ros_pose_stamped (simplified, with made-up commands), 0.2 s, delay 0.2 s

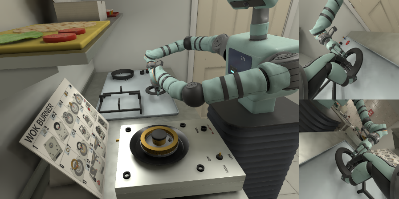R 438 -346 59, 0 16 -99, 0 99 16, 16, tips 13 26 104, 19 55 105, 5 55 104. L 438 -231 59, 0 -15 -99, 0 99 -15, 16, tips 13 -26 104, 19 -54 105, 5 -54 105. Base. Camera 562 748 537, -7 -88 -47, -99 10 -4
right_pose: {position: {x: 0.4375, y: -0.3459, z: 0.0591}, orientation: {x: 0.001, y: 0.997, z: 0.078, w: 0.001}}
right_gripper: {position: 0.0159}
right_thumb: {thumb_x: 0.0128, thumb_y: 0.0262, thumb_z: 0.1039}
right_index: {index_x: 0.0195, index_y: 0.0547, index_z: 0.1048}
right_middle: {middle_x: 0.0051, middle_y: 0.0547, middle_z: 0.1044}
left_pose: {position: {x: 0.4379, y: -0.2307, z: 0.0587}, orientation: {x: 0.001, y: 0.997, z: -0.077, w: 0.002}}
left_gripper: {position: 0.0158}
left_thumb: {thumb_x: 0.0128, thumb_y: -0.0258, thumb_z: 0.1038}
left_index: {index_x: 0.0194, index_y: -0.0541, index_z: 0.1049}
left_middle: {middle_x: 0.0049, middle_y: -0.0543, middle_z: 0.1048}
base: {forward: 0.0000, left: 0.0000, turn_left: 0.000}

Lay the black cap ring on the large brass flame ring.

right_pose: {position: {x: 0.4501, y: -0.2360, z: 0.0917}, orientation: {x: 0.001, y: 0.997, z: 0.080, w: 0.001}}
right_gripper: {position: 0.0009}
right_thumb: {thumb_x: 0.0141, thumb_y: 0.0428, thumb_z: 0.0983}
right_index: {index_x: 0.0187, index_y: 0.0472, index_z: 0.1024}
right_middle: {middle_x: 0.0049, middle_y: 0.0482, middle_z: 0.1018}
left_pose: {position: {x: 0.4500, y: -0.1213, z: 0.0906}, orientation: {x: 0.001, y: 0.997, z: -0.078, w: 0.000}}
left_gripper: {position: 0.0009}
left_thumb: {thumb_x: 0.0143, thumb_y: -0.0436, thumb_z: 0.0976}
left_index: {index_x: 0.0186, index_y: -0.0468, index_z: 0.1028}
left_middle: {middle_x: 0.0046, middle_y: -0.0460, middle_z: 0.1015}
base: {forward: 0.0000, left: 0.0001, turn_left: 0.000}
